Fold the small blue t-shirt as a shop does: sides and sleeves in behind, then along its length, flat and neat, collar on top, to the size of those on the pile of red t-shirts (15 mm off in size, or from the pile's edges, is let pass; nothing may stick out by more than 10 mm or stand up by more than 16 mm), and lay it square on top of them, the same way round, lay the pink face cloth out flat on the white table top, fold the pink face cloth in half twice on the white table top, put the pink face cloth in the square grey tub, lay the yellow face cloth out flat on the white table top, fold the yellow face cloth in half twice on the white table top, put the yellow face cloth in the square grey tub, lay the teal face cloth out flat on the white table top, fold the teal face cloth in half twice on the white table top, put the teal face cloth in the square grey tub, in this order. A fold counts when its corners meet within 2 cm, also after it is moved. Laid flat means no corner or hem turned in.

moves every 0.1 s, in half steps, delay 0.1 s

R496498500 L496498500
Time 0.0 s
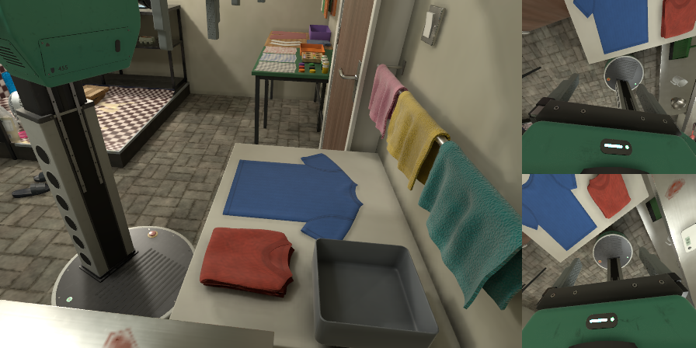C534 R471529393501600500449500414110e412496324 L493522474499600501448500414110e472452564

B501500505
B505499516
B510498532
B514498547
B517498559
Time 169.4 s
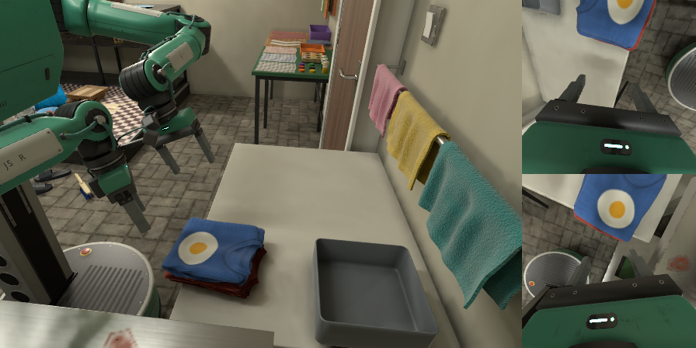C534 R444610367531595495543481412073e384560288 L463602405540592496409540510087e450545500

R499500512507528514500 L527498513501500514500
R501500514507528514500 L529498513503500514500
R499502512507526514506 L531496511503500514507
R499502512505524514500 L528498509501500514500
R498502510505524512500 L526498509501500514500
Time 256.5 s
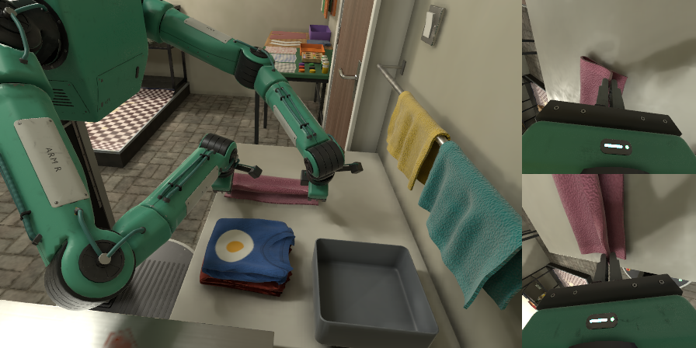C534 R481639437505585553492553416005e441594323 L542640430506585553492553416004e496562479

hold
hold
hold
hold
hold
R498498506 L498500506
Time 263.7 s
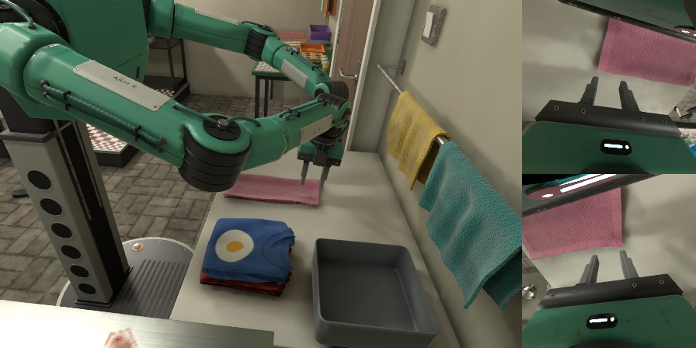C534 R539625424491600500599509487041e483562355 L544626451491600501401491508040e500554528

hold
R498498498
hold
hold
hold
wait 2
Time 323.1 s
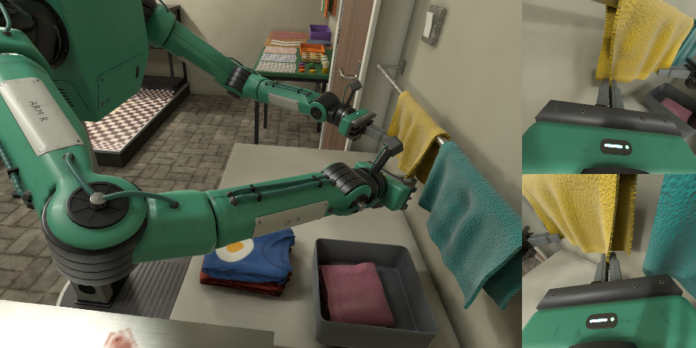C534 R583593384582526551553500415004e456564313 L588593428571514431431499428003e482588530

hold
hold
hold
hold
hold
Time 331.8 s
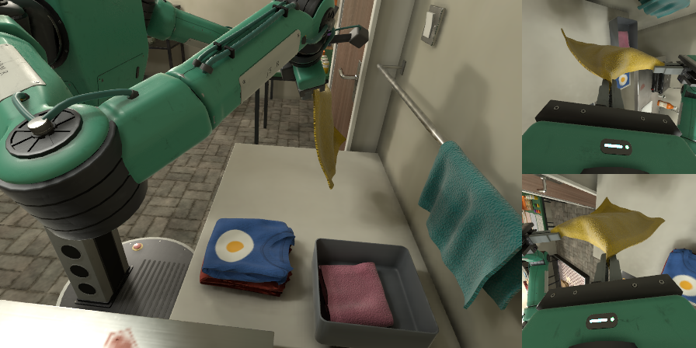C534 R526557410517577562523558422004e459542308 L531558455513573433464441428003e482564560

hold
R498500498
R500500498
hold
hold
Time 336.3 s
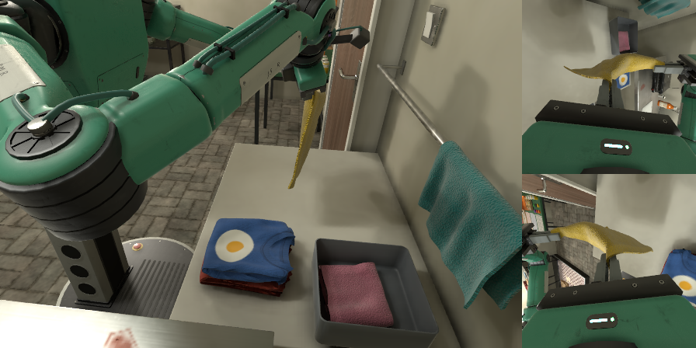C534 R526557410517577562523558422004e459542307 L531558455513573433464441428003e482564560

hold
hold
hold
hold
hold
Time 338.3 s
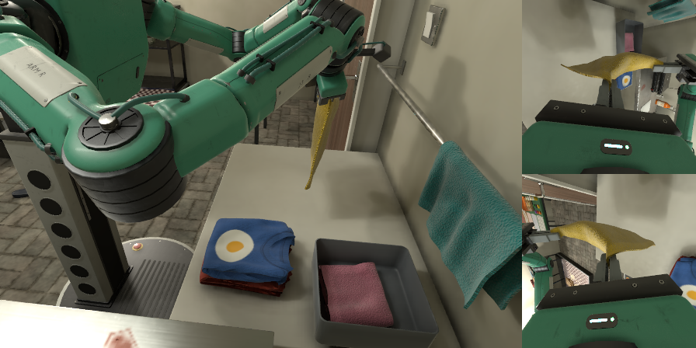C534 R537562417511577563519561423004e468545318 L542563463506574433469438428003e482564560

R539522518502502508500 L539518522500500508500
R539522516502500508500 L539522518500500508500
R541522516502500508500 L541522516500500508500
R545524516500500508500 L545524518500500510500
R549526514500500508500e530500555 L549524518500500510500
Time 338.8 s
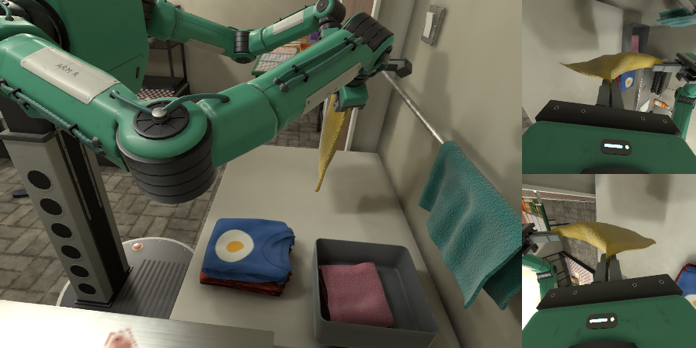C534 R549568422505576564514563424004e475547328 L553569468500574433474436428003e484563556

R551528514502500508500e531498557 L551526516502500510500
R546530510502500510500 L549528514502498510500
R538540506500500510500 L540536508500498510500
R526544505500502508500 L530542505500500510500
R506544504500502506500 L510546504502500508500
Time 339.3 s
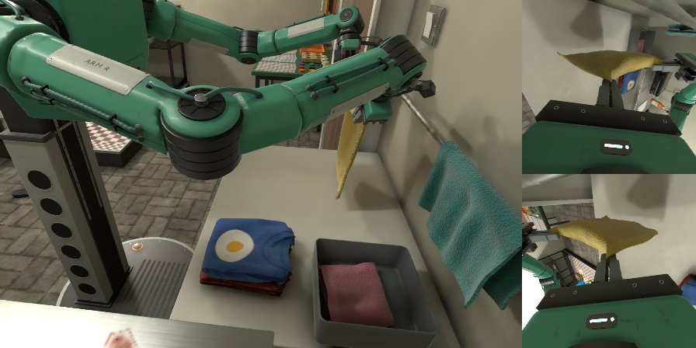C534 R561575425498576565509565425004e483548342 L566576472494575434479434428003e490562548

R488538501502500506500 L490540502500498506500
R458526504502500504500 L462530506500498504500
R434520505500500504500 L438520507500500504500
R424512505500500504500 L426514507500500506500
R428510505502500504500e476516461 L426512505498500506500e466518540
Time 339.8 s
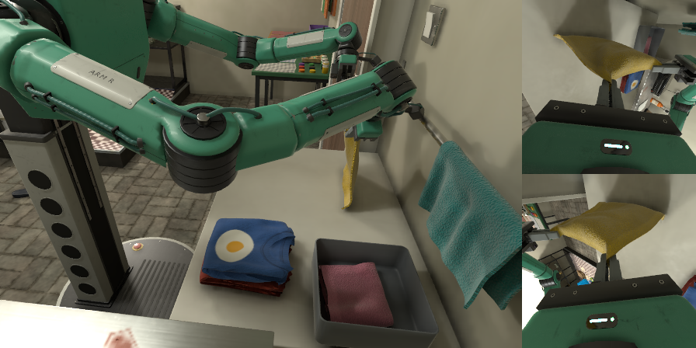C534 R556586427494575566504566425004e480554340 L562587474489574434484433427003e487567550

R432510505502500504500 L430512505498500506500
R432510505502500504500 L432510505
R432510505502500506500 L432510507500502506500
R434508505 L432508505
R434512505 L432512505498500504500
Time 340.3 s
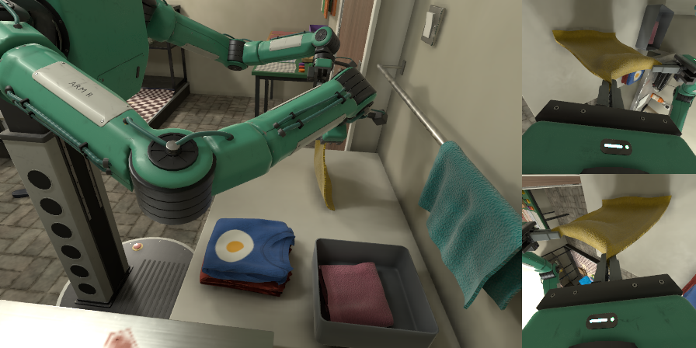C534 R538589428492574567501567426004e473559330 L544590475486574434487432428003e476572562

R432518505 L434518507
R432522505e477514475 L436522507
R438524505502498500500e477512477 L436524505
R442526505 L440528505
R444530505 L444532507498500500500
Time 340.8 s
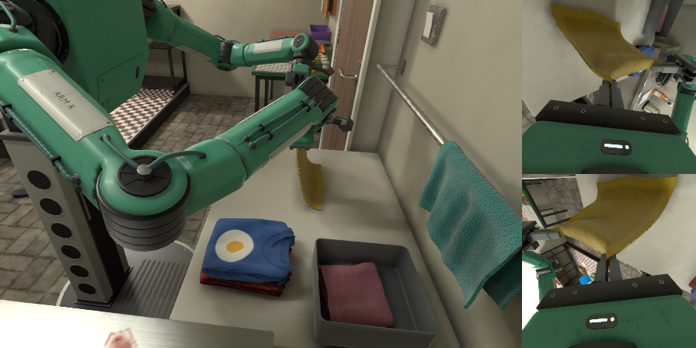C534 R522595430491573567501568426004e466562322 L527596477484573433488432428003e465575571

R446534504502500500500 L448536504
R448540504502500502500 L450538504
R452544502 L454542504
R456544502 L456546504
R458546502 L458546504498502502500
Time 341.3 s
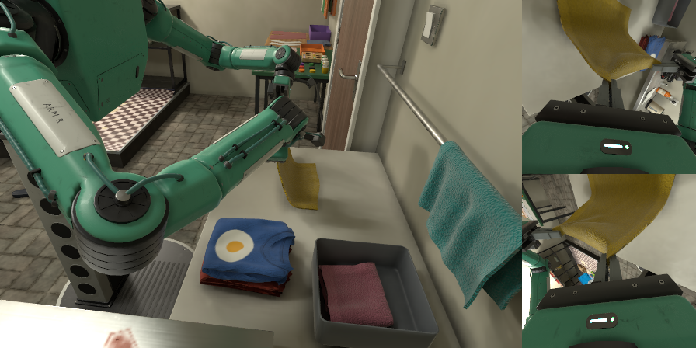C534 R508605431490572568501569427004e459568318 L514606479485572433488431429003e454577578

R460546504502500500500 L460546504
R462546504 L462546504
R464546502e484518495 L466546502
R468546501e486516497 L468546501e478504509
R470546501e484518499 L470548501498500500500
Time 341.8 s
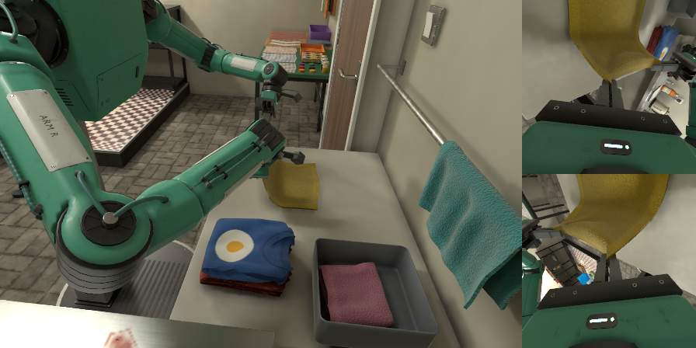C534 R498617432490572569501569428004e453574316 L504618480483572432488430429003e446580581

R472544501 L472546503
R472544501 L472544503
R472542501502500498500 L472542503
R472540501 L472540501
R472536501 L470538501
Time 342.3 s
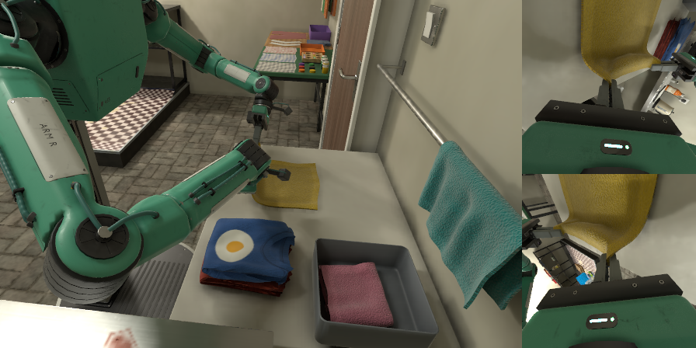C534 R491630433490572569501570428004e449579316 L497631481483571431488430430003e440581583

R470534501 L470536501
R468532501 L472532503
R468526501 L470526503
R468520501 L468518503
R468512503 L468512501
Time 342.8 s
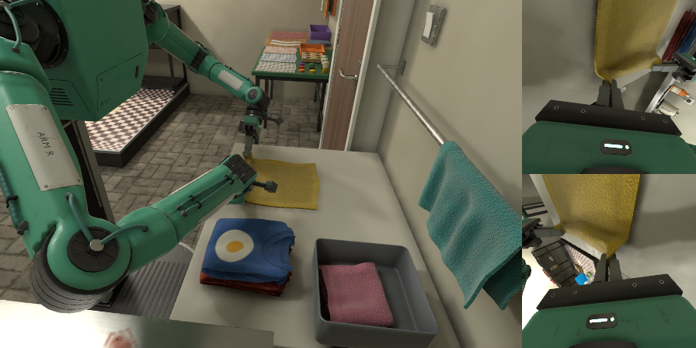C534 R485638433491571569502570428004e444584315 L491639481483571431488430430003e435582584

R480504501 L478504501
R490500500
hold
hold
hold
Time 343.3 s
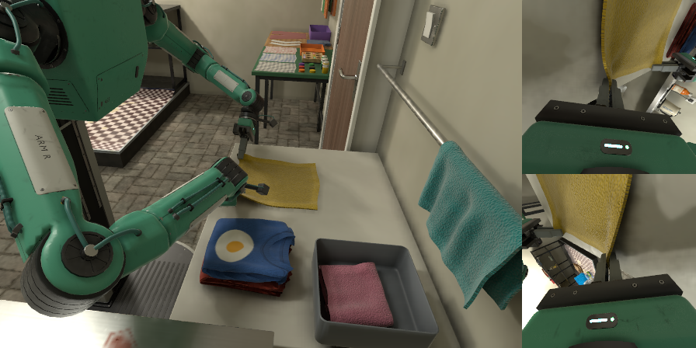C534 R480641434491571569502570428004e442585315 L485642482483571432488430430003e433582586

hold
L498498498
hold
hold
L498498498
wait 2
R498496502500500500509 L498496496500500500510
R498492504500500500520 L498492494500500500521
R498490504 L498490494
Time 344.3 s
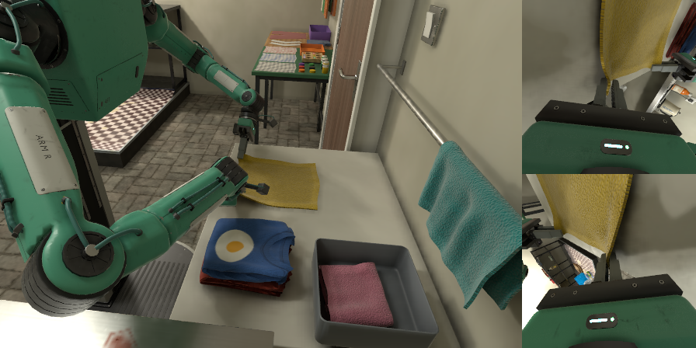C534 R480640434491571569502570428014e442585315 L485641481483571431488430430021e433582585

R498490502 L498492498
R498494494 L498492506
R497496484 L499496516
R495498478 L499498520
R495500476e493488484 L501498522
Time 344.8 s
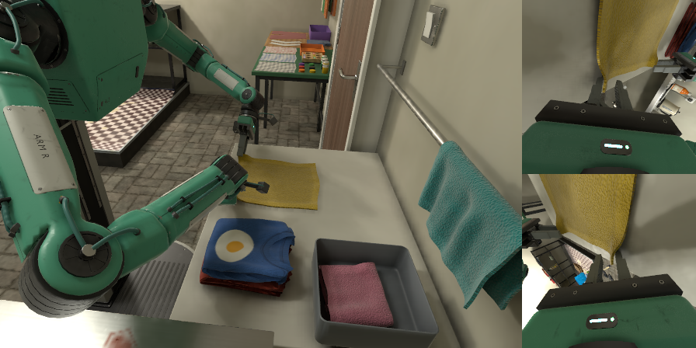C534 R480639434491571569502570428024e442584314 L485640482483571431488430430024e433581586

R497500478 L501498522
R497498478 L501498522
R497498478 L501498520
R495496478 L499496520
R495482478 L499482518
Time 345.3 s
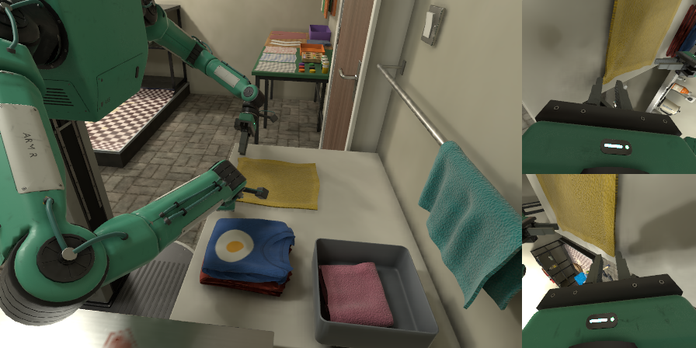C534 R479639427491571569502570428024e439581310 L486640489483571431488430430024e431578589

R497466480 L501464516
R499458488498500500500 L501458512502498498500
R500462494496502500500 L500464508
R498478498 L500478506502500500500
L500492502502500500500
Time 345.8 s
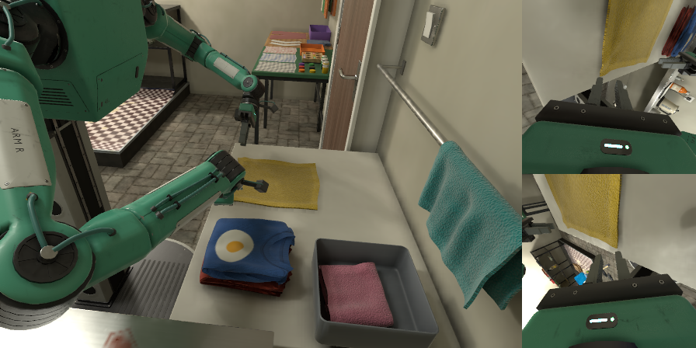C534 R479631424491573568501569427024e438577306 L487632492484572432488430429024e430572592

R498498500
L498498498
R498496502498500498500 L498496500
R499486512490504498500 L510488500508498498500
R501476526482508497507 L526478501516496495506
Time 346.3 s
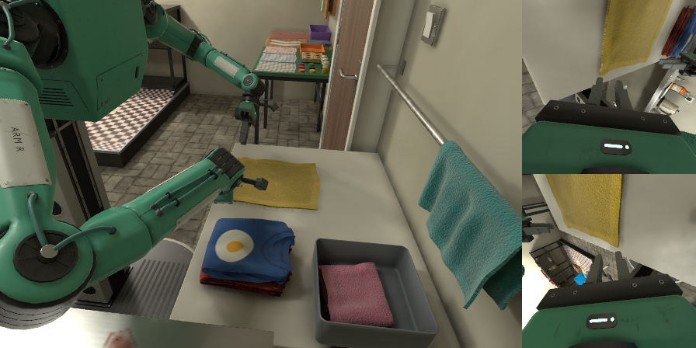C534 R479630424492574567501567426024e439576306 L487631492484573433488431428024e430571593

R504472542478512497500 L544472498520494495500
R505472556476512495500 L556474497522494495500
R505476568474512495500e579506574 L570478495522494495500
R503480574474512495505e584506590 L578480494522494495506
R503488574474512497500e581506598 L580484492524494495500
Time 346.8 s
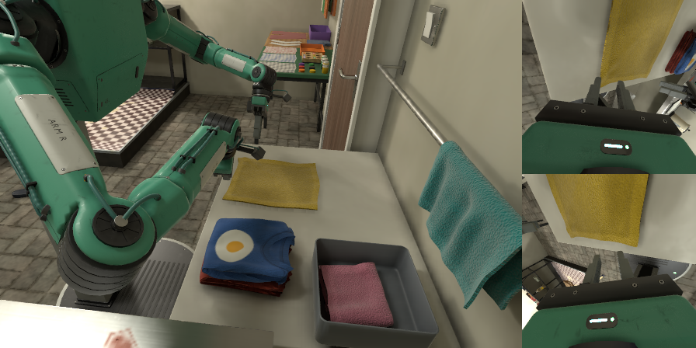C534 R480624438501586550494550414036e453577318 L501625492491584447489446416036e440573588

R505494570474508499500 L576490493524494495500
R505496566474504501500 L570494491522496495500
R505498564476500501500 L564496489520498495500
R505500564476500501500 L561498485520500497500
R507500562476500503500 L561498481518500497500
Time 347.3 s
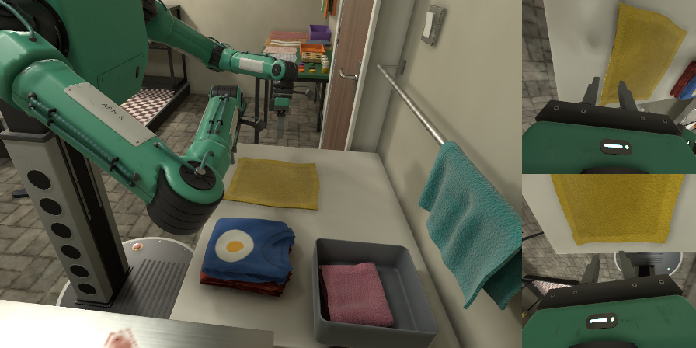C534 R482623456503596529490529405036e472577345 L521624490496593464490464407036e456578576

R507500562476500503500 L559500479518500497500
R507504562476500501500 L557502479518500497500
R507506560478500501500e525478603 L553502478518500497500
R509504556480500501500 L551504476516500497500
R508506552480500501500 L549506476514500497500
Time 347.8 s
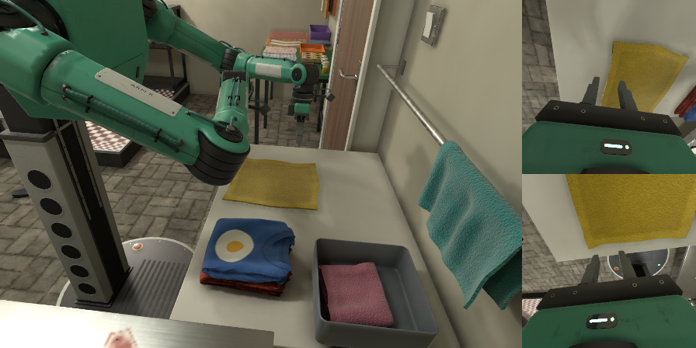C534 R485624473500600507489507401036e481574374 L537625485497598480490480403036e471579562

R506508550482500501500 L545508478514500497500
R506508548484500503500 L541506478514500497500
R506508540486498503500 L533506480512500497500
R503504522492500500500 L519502487
R498500506498500498500
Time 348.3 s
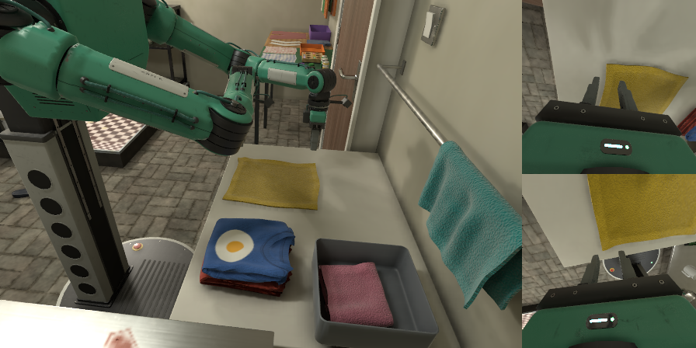C534 R487627485498600491490491401036e482570396 L548628479499600491489491401036e481578549

hold
hold
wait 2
R500498498
hold
hold
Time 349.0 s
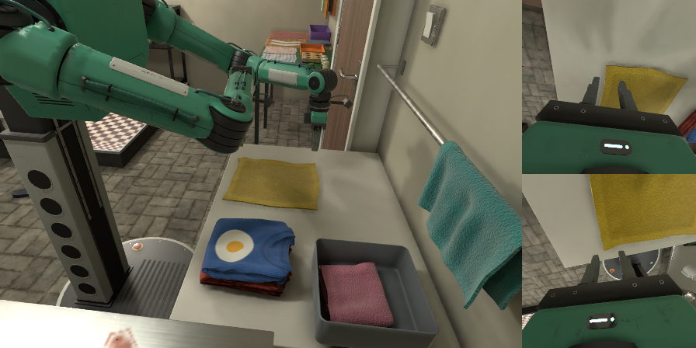C534 R487627485499600491490491401036e482570397 L548628479499600491489491401036e482578548

hold
R498506498 L498506496e504496496
R496514496 L496514494
R496522496 L494520492
R496526498 L494526490
R496528498 L496528490
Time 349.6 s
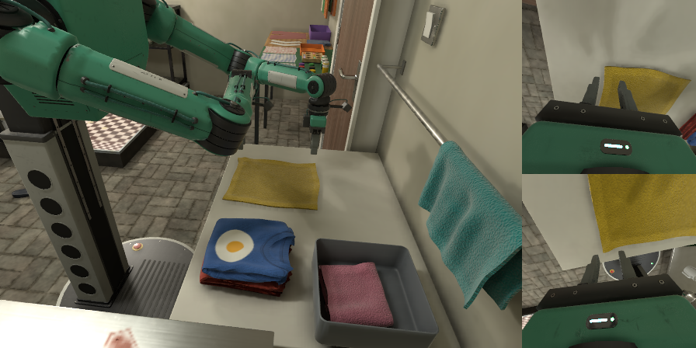C534 R487630485499600491490491401036e481571397 L548630478499600491489491401036e481578548

R494530496 L494532492
R496532496 L494532494
R496532498500500500500 L496532496
R496530498 L498530498
R498528498 L498528500
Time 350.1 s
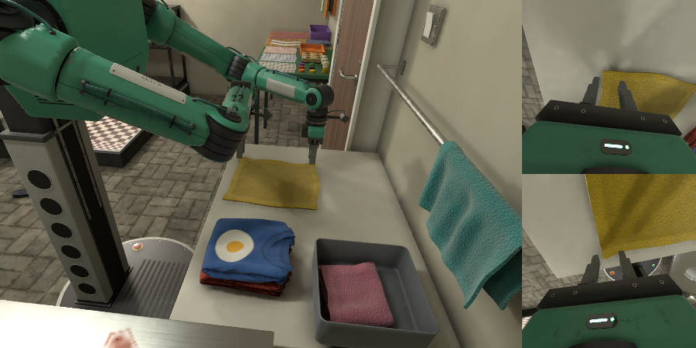C534 R487638485499600491490491401036e479575397 L547639477499600491489491401036e480581546

R498522498 L498522498
R498516500e500500504 L498516498502500500500
R498508500e502498504 L498508498
hold
hold
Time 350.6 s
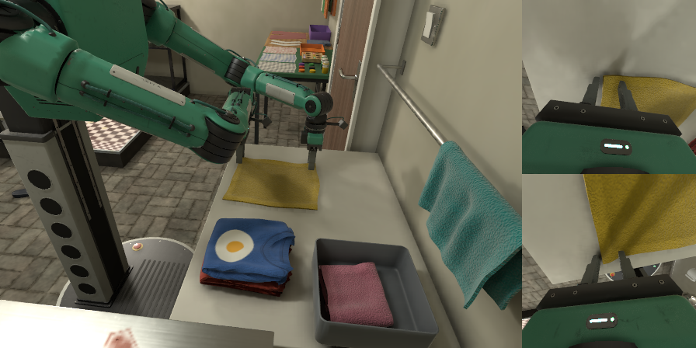C534 R486644485499600491490491401036e478577398 L547645477499600491490491401036e480584545

hold
R500504496500500500495 L498500496500500500495
R498504494500500500490 L498500494500500500490
R498502490 L498500492
R498502490500500500495 L498502492500500500495
R498504490 L498502492
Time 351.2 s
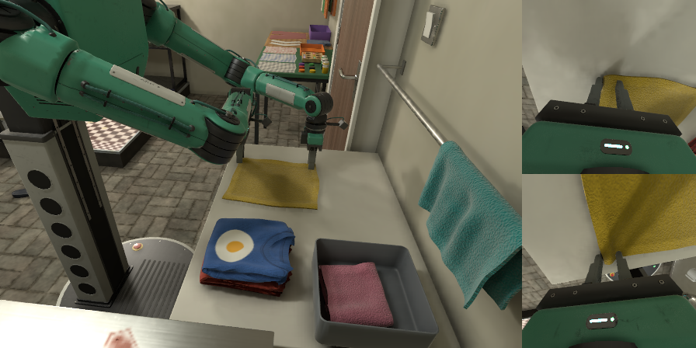C534 R486644484499600491490491401026e478577397 L547645476499600491490491401026e480584544

R498504490500500500495 L498502492500500500495
R498504490 L498502492
R500504492500500500496 L498502494500500500496
R500504490 L498502494
R498504492500500500494 L496502494502500500494
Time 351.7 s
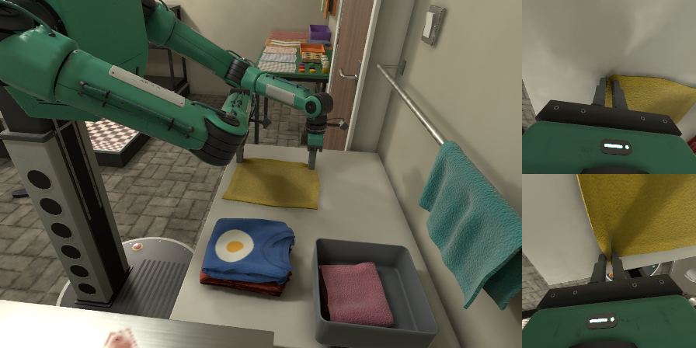C534 R486644483499600491490491401012e479577396 L547645474499600491490491401012e480584543

R498504490500500500494 L496502492502500500494
R498506490 L498504492
hold
hold
R498506494500500502490
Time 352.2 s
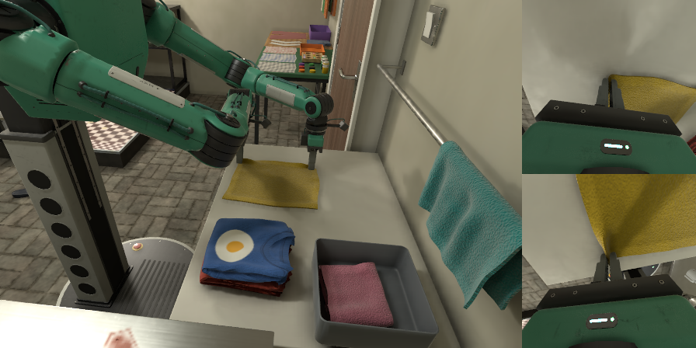C534 R486644482499600491490491401005e479577394 L547645473499600491490491401004e480584542

hold
R498504496 L496502496
R498496494502500500500 L496494496502500500500
R498488494506500500500 L496486496506500500500
R498478492508502500500 L498476494508500500500
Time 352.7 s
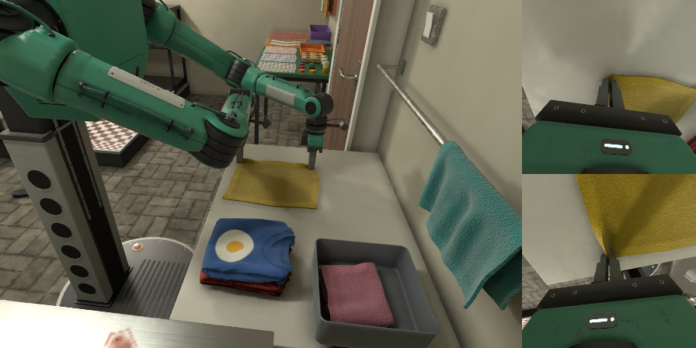C534 R486643482499600492490492401005e479577394 L547644473499600491490491401004e481584542

R498470492508502498500 L496470490510500498500
R496466490510500498500 L495468488510500498500
R495468486512500499500 L495466484510500500500
R495468480512500499500 L495466480512500499500e523480477
R495468474512500499500 L495466474514500499500
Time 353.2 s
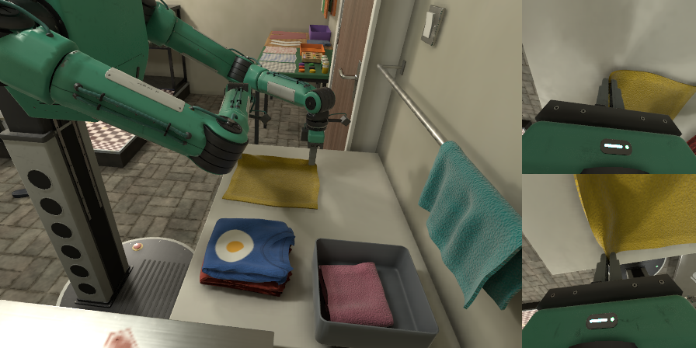C534 R486637479500600500490500401005e480577386 L546637471500600500489500401004e484581540

R493468468514500499500 L495466468514500499500
R492468464514500499500e501492438 L492468462514500499500
R494472458514500497500 L492472456514500497500
R492474454514500497500 L492474452514500497500
R492480450514500499500 L490478448514500499500
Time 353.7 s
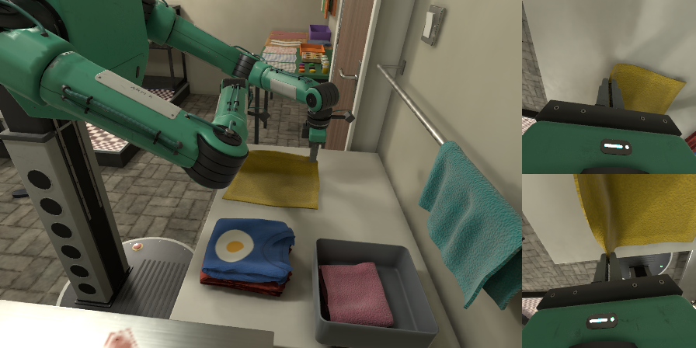C534 R485629472501599511490511401005e480575371 L545630463501599511489511401004e489577531

R492484446516500499500 L489482444516500499500
R491490444516500499500 L491486442516500497500
R489494444516500499500 L491494442516500497500
R492498446514500499500 L491498444514500497500
R492504446514500497500e464502422 L490504446514500499500
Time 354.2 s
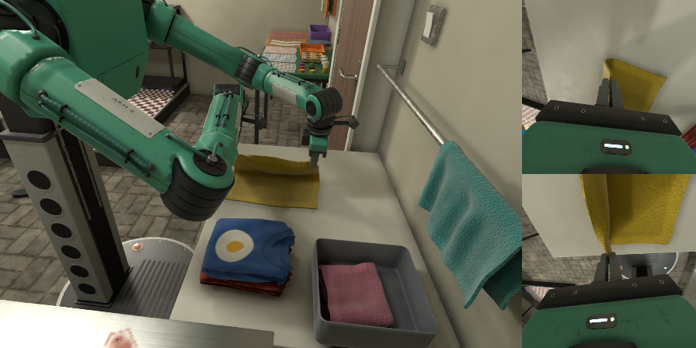C534 R483625457502597526490526404005e475577351 L543626448503597526490526404004e494575514

R492510450514500497500e463502426 L490508448514500499500
R490516452516500499500e457506430 L492512452514500497500
R492518458516500499500 L492516456514500497500
R494520462514500497500 L492520462514500497500
R495524470512500497500 L493522468512500497500
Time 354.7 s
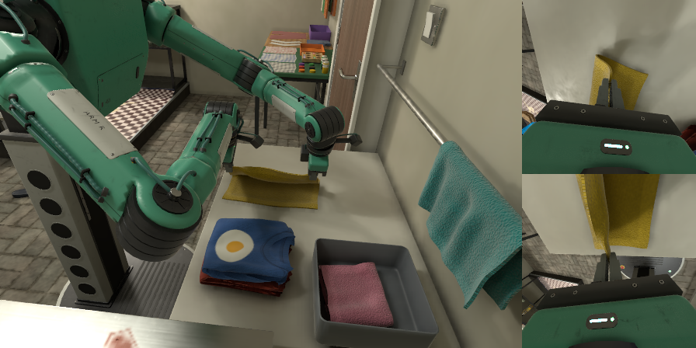C534 R481628444504592538490538408005e464578331 L541629435504592538490538408004e495574496

R493524474512500499500 L495524474512500497500
R493524480512500499500 L495524480512500497500
R495524484512500499500 L495522484510500500500
R496524490510500498500 L495522488510500500500
R496522494510500498500 L498522494510502498500
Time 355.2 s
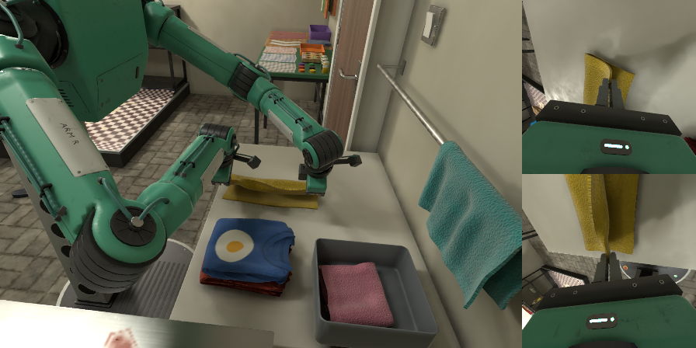C534 R480635437504588548491548413005e454580321 L540636428505587548491548413004e492574482

R498520496510500500500 L496520498508502498500
R498516500508500500500 L496514500506500500500
R498510502 L498508502
hold
hold
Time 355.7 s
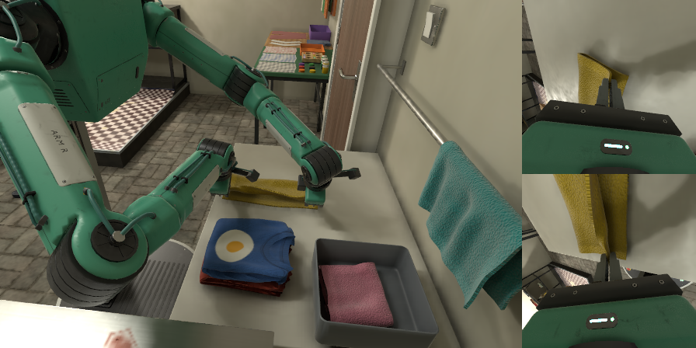C534 R479640436505584554491554416005e449583318 L540640426505584554491554417004e489574475

hold
hold
hold
R498498504 L498498504
R498498506
hold
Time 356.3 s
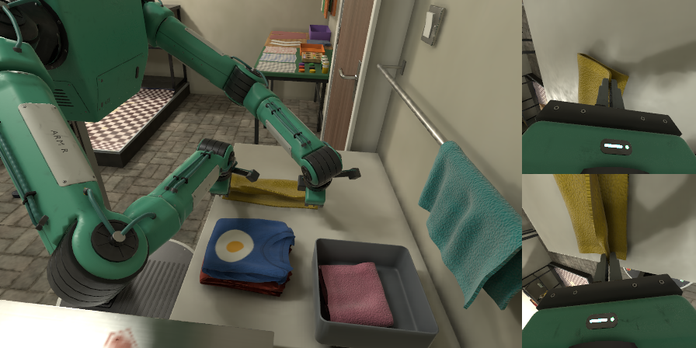C534 R479640436505584554491554416005e449583319 L540640427505584554491554416004e489574475

L496498502
hold
hold
hold
R498498498500500500510 L498498500500500500509
R498496496500500500520 L498496496500500500520
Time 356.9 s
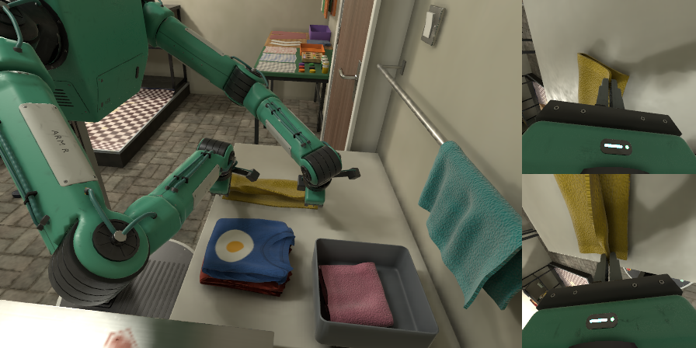C534 R479640436505584554491554416005e449583319 L540640427505584554491554416004e490574475

R498494494 L498494494
R498494492 L498492492
R498496492494500500500 L498494492494500500500
R498496492488500501500 L498496492488500501500
R498498492486500501500 L498500494486500501500e507498516
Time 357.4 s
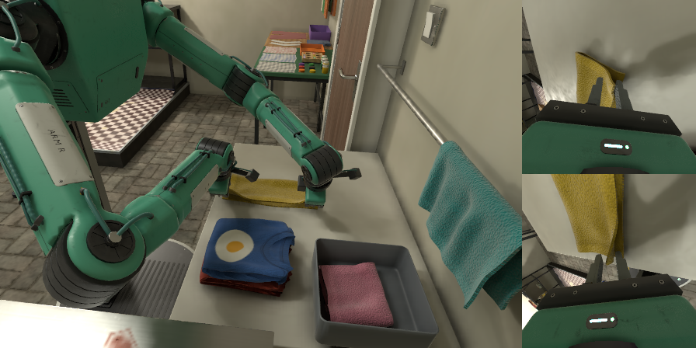C534 R479639434505585552491552415025e449582317 L539640424505585552491552415024e489574474

R498498492486500501500 L498500494486500501500
L496498494
hold
hold
hold
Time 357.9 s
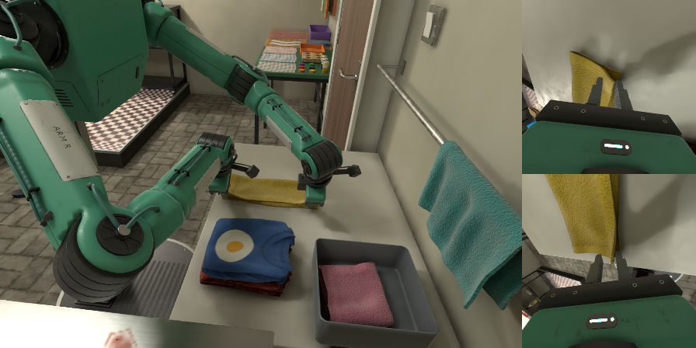C534 R479639432505589545491546411025e451581319 L539640423505589545491546412024e490574477

hold
hold
L498496504
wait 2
L500498502
hold
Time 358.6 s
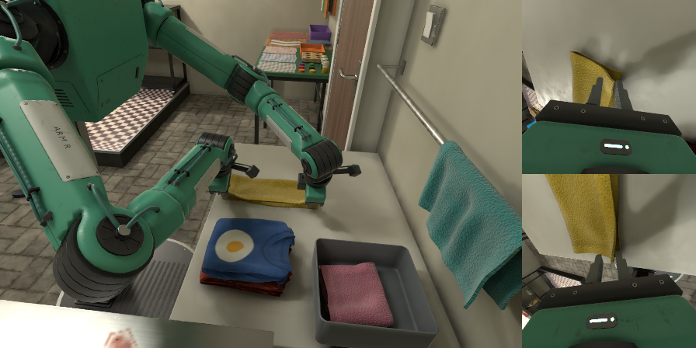C534 R479639432505589545491546411025e451581319 L539640423505589545491546412024e491574477

L498498502
R498500500498500500500 L498498502498500500500
R498500500492500500500 L498498502492500500500
R498500500486500501500e523490515 L498500500486500501500
R498500498484500503500 L496500498484500503500
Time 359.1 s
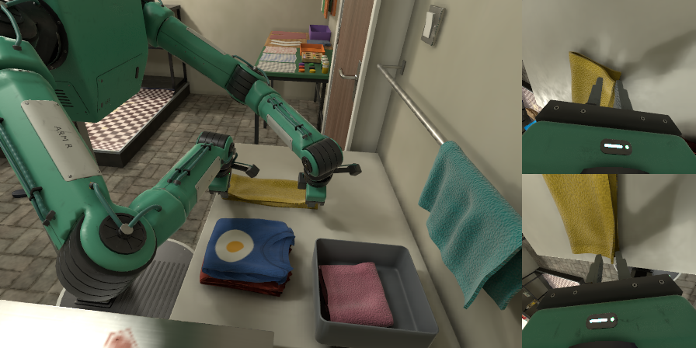C534 R479639432504591542491542410025e452581319 L539640423505591542491542410024e491574479

R498500496482500503500 L496500494482500503500
R496502492480500503500 L498500492482500501500
R498500490480500501500 L498500490480500501500
R497500488480500501500 L497500488480500501500
R497500486480500501500 L495502486480500503500
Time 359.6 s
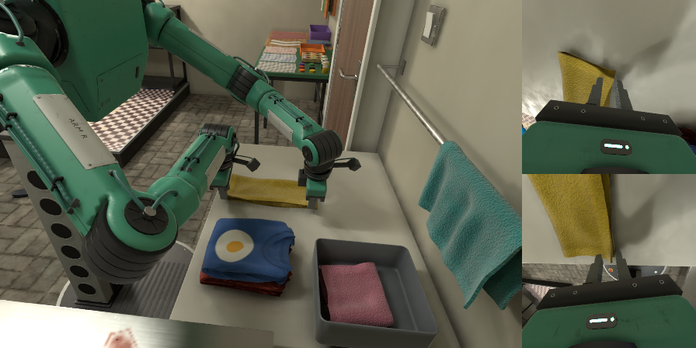C534 R479639430503596527490527404025e458579324 L539640420503596527490527404024e491577485

R495502482480500503500 L495502482478500503500
R495504478480500503500 L497502480480500501500
R497502480480500501500 L497500478482500501500
R497494482484500501500 L495496480484500501500
R497482486 L495482486
